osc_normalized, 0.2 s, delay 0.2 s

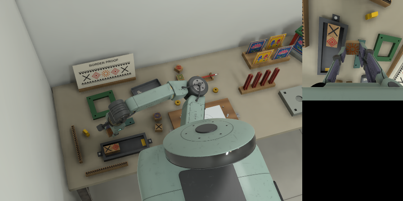R 523 246 96, 19 15 -97, 93 30 23, 35. Base. Camera -202 252 1446, 53 -13 -84, -21 -98 2

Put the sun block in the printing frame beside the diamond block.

[-0.131, -0.109, -0.049, -0.072, 0.107, -0.144, 0.98, 0.000, 0.000, 0.000]
